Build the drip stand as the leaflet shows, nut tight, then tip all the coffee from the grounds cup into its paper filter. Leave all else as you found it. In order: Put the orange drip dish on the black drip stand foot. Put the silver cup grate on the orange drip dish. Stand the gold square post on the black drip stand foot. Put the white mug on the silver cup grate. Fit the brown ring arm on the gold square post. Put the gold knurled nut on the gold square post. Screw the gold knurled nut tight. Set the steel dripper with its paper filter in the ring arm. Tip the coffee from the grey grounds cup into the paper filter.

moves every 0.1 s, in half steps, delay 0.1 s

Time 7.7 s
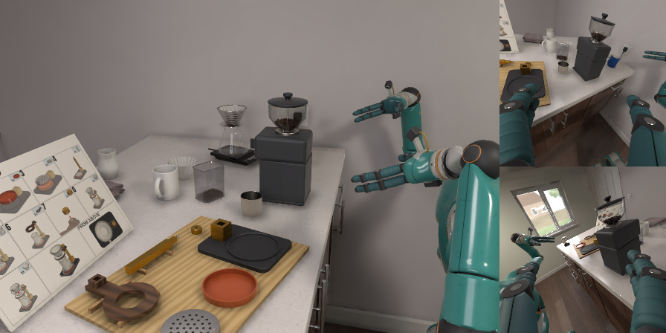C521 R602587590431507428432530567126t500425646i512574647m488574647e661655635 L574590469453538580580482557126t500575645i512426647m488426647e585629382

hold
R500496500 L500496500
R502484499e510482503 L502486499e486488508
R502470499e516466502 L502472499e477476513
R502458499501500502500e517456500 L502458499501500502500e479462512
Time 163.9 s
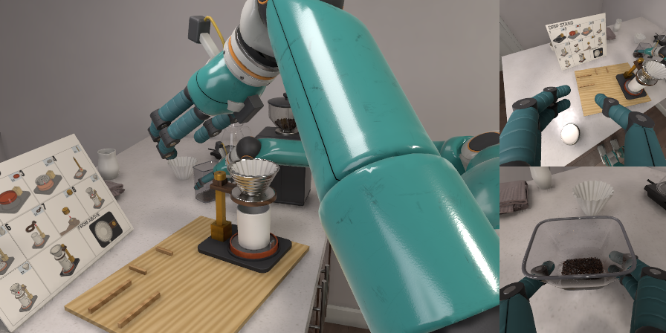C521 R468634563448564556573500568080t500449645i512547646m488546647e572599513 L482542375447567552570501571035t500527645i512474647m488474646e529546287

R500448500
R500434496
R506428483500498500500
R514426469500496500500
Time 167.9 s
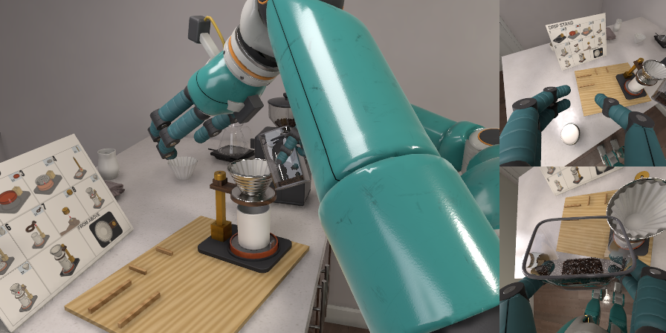C521 R519573446447583483530537588080t500449645i512547646m488546647e572564515 L482542375447567552570501571035t500527645i512474647m488474646e529546287

R486498520460500475500
R485498521455502473500
R485500521453502473500
R486500520453500473500
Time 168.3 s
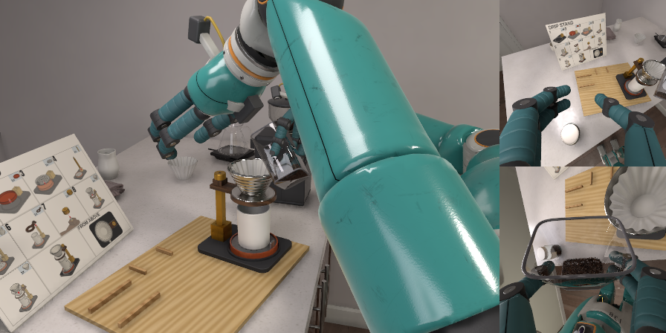C521 R516573450462583459538554575080t500449645i512547646m488546647e575572518 L482542375447567552570501571035t500527645i512474647m488474646e529546287

R486500520455500473500
R483496524455500473500
R482492526455500473500
R483490528455500473500
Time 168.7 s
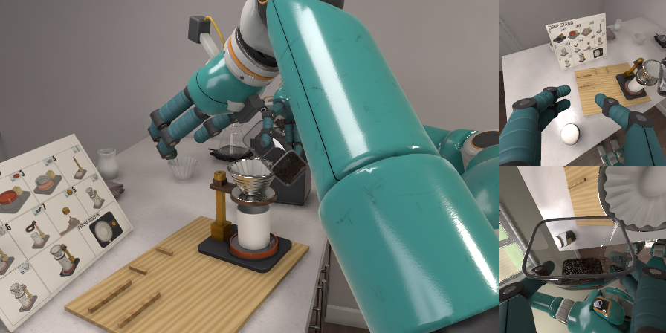C521 R513572454478570432551568553080t500449645i512547646m488546647e576582519 L482542375447567552570501571035t500527645i512474647m488474646e529546287

R481488529455500473500
R482488526460500475500
R485490523466500479500
R489492517472500483500
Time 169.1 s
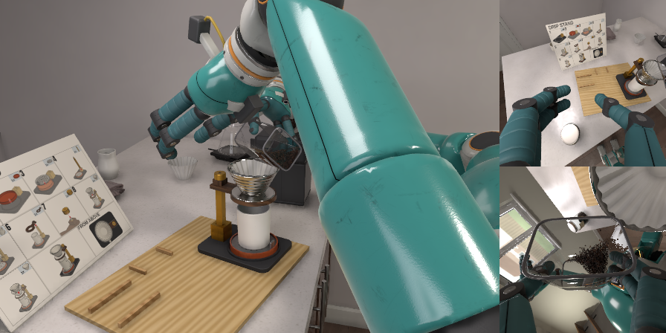C521 R510569460490547412565570530080t500449645i512547646m488546647e574588518 L482542375447567552570501571035t500527645i512474647m488474646e529546287

R491496514478500487500t500526497i500478498m500480498
R492498514481502490500
R492498512483502489500
R492498512483500489500
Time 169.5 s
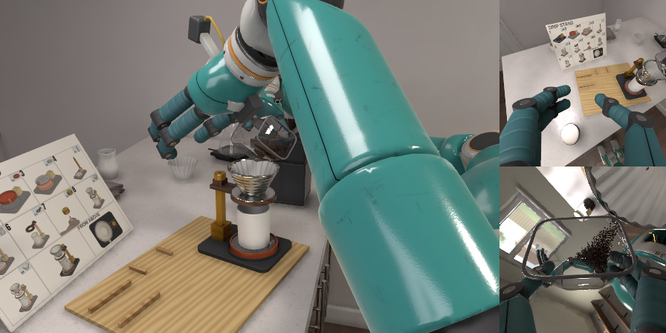C521 R508568463494531405572567517080t500449645i512547646m488546647e573592516 L482542375447567552570501571035t500527645i512474647m488474646e529546287

R494498511483500489500
R494498513484500491500
R492498514484500491500
R492498512485500489500
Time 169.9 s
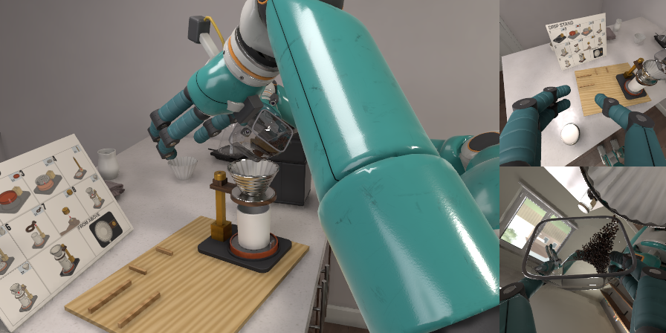C521 R506567466495519402577563509080t500449645i512547646m488546647e573595515 L482542375447567552570501571035t500527645i512474647m488474646e529546287

R494498511483500489500
R494500511483500489500
R492502512483500489500
R492502512484500491500
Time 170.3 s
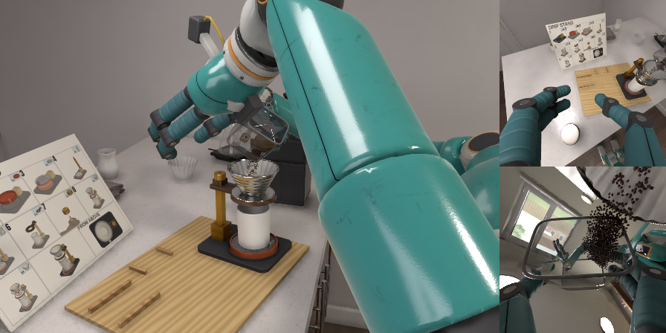C521 R505566468497507400582557501080t500449645i512547646m488546647e572597514 L482542375447567552570501571035t500527645i512474647m488474646e529546287

R492502512484500491500
R492502514483500489500
R494502513483500489500
R494502511483500489500
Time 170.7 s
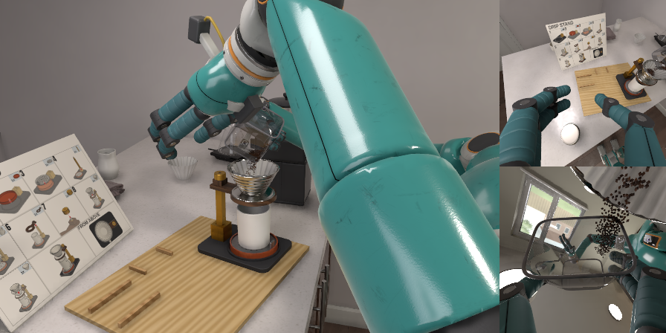C521 R503566471497495400586551494080t500449645i512547646m488546647e571600513 L482542375447567552570501571035t500527645i512474647m488474646e529546287

R492502512483500489500
R492502512483500489500
R494502511484500491500
R495500509486500492500
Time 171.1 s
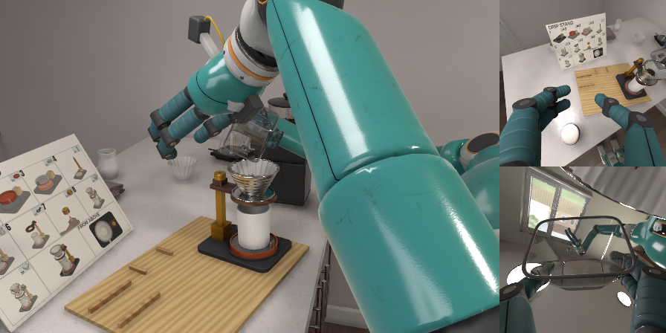C521 R502567474496482402590542489080t500449645i512547646m488546647e571603511 L482542375447567552570501571035t500527645i512474647m488474646e529546287

R496500506491500495500
R497500503
R498500501499500498500
R500500500
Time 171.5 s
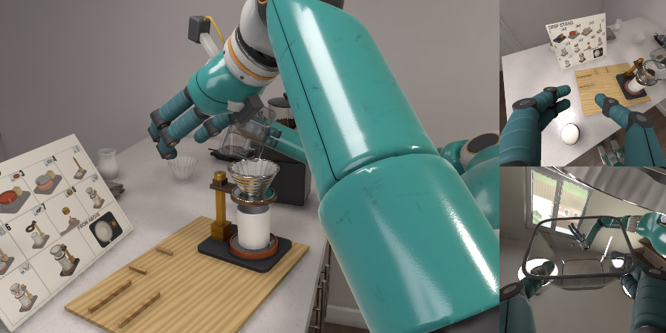C521 R501567475495475403591538486080t500449645i512547646m488546647e571605510 L482542375447567552570501571035t500527645i512474647m488474646e529546287

hold
hold
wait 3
R495490493512502504500
R490480485529502508500
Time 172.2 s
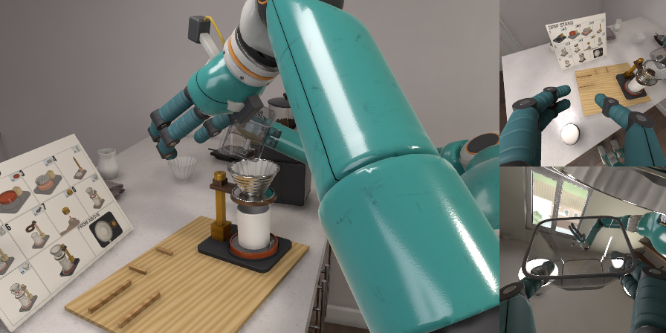C521 R501567475495475403592537486080t500449645i512547646m488546647e571605511 L482542375447567552570501571035t500527645i512474647m488474646e529546287

R484468476546502512500
R479464469558504516500
R476458466563506518500
R478458466564506516500
